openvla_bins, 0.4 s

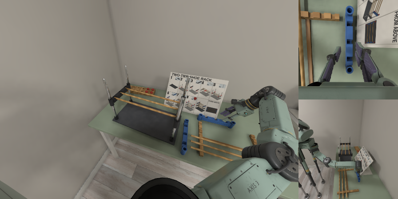R 514 116 674, -32 56 77, 34 -69 64, 42. Base. Camera 619, 0 -77 -64

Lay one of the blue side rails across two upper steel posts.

106 139 154 128 126 126 89 128 128 128
